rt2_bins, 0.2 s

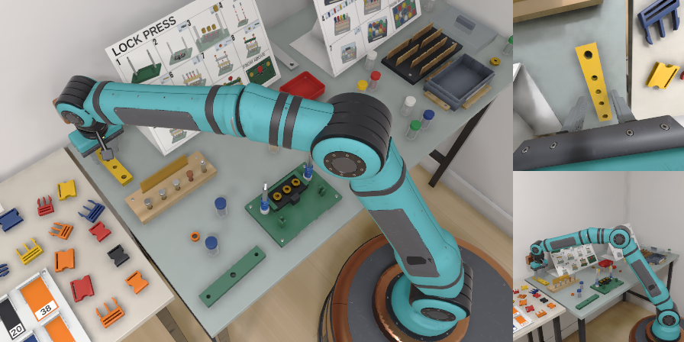R 938 159 43, 14 -4 -99, 30 95 0, 45. Camera 304 525 949, 26 -47 -84, -88 -48 0

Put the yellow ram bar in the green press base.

0 127 128 119 128 128 128 151
